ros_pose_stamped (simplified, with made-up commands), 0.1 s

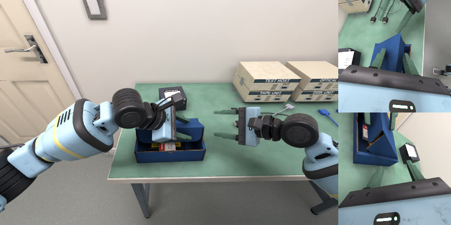R 556 -174 119, 54 72 -44, 62 1 78, 64. L 521 -60 131, 27 -70 -66, -93 0 -38, 48. Base. Head -1 42. Camera 206 -1 488, 74 -1 -67, -1 -100 0
right_pose: {position: {x: 0.5557, y: -0.1744, z: 0.1189}, orientation: {x: 0.464, y: 0.711, z: 0.527, w: 0.034}}
right_gripper: {position: 0.0642}
left_pose: {position: {x: 0.5205, y: -0.0599, z: 0.1312}, orientation: {x: 0.592, y: -0.692, z: 0.390, w: 0.138}}
left_gripper: {position: 0.0476}
base: {forward: 0.0000, left: 0.0000, turn_left: 0.000}
head: {pan: -0.015, tilt: 0.737}

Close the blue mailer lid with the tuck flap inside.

right_pose: {position: {x: 0.5801, y: -0.1869, z: 0.1147}, orientation: {x: 0.500, y: 0.712, z: 0.478, w: 0.122}}
right_gripper: {position: 0.0633}
left_pose: {position: {x: 0.5168, y: -0.0589, z: 0.1189}, orientation: {x: 0.573, y: -0.699, z: 0.415, w: 0.102}}
left_gripper: {position: 0.0469}
